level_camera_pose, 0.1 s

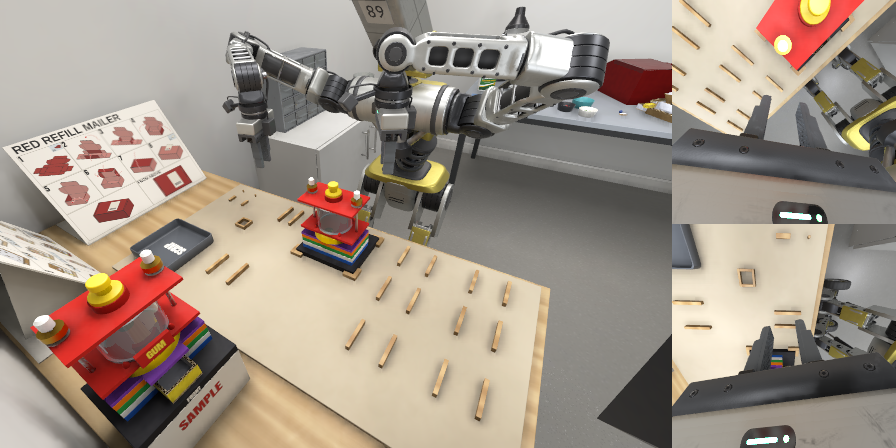R -208 387 775, 0 100 0, 29 0 96, 30. L 96 311 591, 0 100 0, 1 0 100, 34. Base. Camera 1398, -2 62 78, 100 3 0
R448597444500600500529500596030 L524578398500600500501500600034 B500500500

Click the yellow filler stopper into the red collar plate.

L532576397501600500501500600034
